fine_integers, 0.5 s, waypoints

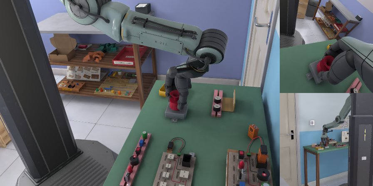R 489 261 52, -5 -8 -100, -88 48 0, 36, tips 20 27 148, 30 83 150, 7 83 149, -14 52 67. Base. Camera 897 -296 529, -61 58 -53, 73 67 -10
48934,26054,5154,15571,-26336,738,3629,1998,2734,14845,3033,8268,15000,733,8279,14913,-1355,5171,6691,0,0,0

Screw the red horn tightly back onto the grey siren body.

48934,26054,4754,4736,-30176,271,2152,2381,6673,13431,2761,5945,14293,709,6430,14221,-1351,5133,6762,12,0,0
